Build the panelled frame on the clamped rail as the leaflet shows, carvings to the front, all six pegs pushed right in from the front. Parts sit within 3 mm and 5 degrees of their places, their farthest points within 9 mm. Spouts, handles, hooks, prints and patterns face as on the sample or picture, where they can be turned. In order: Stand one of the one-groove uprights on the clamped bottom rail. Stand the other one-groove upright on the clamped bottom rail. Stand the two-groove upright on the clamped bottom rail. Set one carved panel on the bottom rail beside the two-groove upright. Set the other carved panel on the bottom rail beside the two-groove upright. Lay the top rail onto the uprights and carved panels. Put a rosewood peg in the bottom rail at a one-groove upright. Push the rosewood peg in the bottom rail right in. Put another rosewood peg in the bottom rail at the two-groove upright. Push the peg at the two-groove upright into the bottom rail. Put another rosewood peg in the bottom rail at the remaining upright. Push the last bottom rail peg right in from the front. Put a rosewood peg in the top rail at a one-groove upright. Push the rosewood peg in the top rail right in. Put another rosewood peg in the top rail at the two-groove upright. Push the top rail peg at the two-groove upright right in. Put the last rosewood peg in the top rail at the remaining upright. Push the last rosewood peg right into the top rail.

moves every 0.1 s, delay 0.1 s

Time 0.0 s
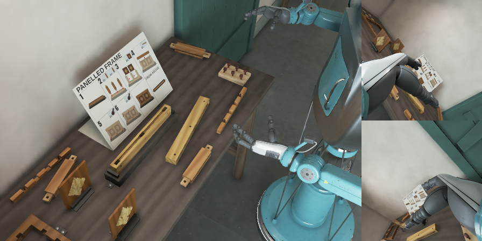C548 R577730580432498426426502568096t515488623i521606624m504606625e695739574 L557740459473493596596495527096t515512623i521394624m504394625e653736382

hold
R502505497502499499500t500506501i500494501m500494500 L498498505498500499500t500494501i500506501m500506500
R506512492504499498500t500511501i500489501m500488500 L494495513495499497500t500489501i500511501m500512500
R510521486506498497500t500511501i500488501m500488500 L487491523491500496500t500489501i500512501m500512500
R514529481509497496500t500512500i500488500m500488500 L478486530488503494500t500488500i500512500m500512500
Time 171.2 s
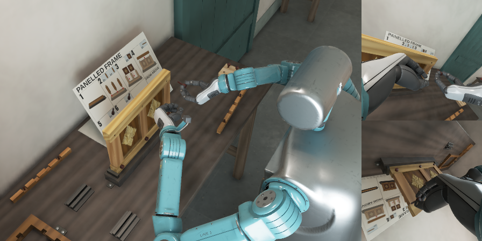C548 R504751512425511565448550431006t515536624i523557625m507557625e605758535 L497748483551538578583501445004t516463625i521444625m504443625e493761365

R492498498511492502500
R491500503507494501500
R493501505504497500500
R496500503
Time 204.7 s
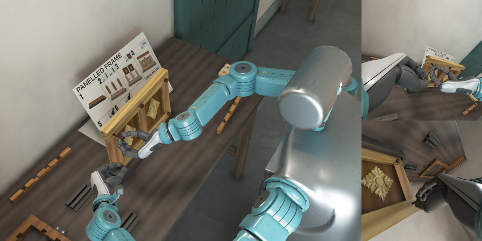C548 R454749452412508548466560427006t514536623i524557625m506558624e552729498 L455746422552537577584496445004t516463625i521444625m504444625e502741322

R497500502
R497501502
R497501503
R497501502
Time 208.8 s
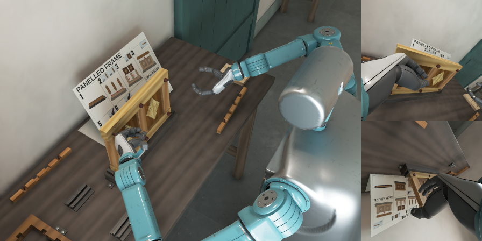C548 R518757531415506552462561430049t515515624i524579625m506579625e634730546 L467752460550537578585496447003t516463625i521444625m504446624e492751345

Lm500494502
R498501501 Lm500494502
hold
hold
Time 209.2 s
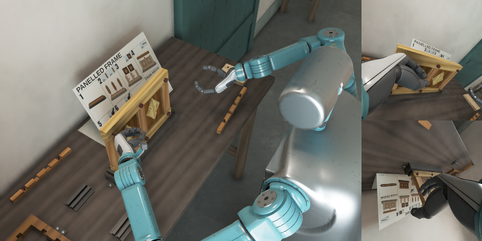C548 R521758533416503555458560432049t515515624i524579625m506579625e636731545 L467752460550537578585496447004t516463625i521444625m504444625e492751345

L494499502
L491498503
L489498504
L489499504
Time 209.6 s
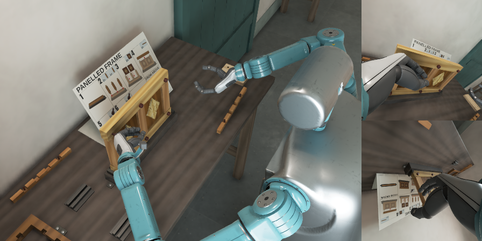C548 R520758533416504555458560432049t515515624i524579625m506579625e636731545 L466752461550537578585496447004t516463625i521444625m504443626e492751346

L489499504
L490498504
L492498503
R499501501 Lm500495501
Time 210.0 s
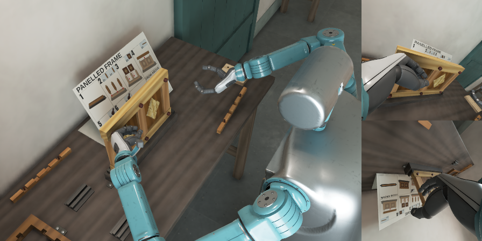C548 R520758533416504555458561432049t515515624i524579625m506579625e636731545 L464752462550537578585496447004t516463625i521444625m504444625e491751348

Lm500494501
hold
L494499501
L501499497m500492502
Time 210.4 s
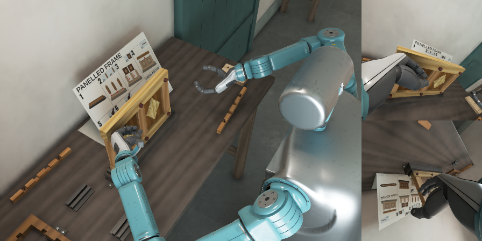C548 R521758533416503555458560432049t515515624i524579625m506579625e636731545 L464752462550537579585496448003t516463625i521444625m504445625e491751348

L509498494t500502500i500497500m500490502
L511492498498503501500t500508499i500492500m500486500
L509484505497502502500t500513500i500487500m500487499
L503478515497502503500t500517500i500484500m500488499
